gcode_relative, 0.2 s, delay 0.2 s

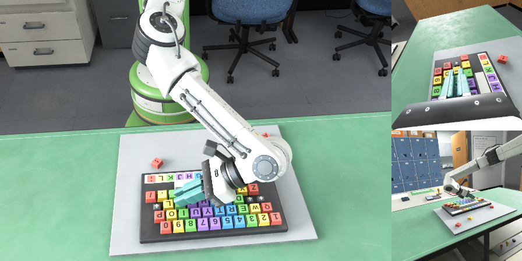R 870 -147 69, -15 -82 -55, -98 18 0, 10. Base. Camera 1290 -223 722, -67 18 -72, 26 97 0

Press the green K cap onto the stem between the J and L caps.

G91 G1 X-0.8 Y0.0 Z-3.1 A0.0 B0.0 C0.0 S9.9
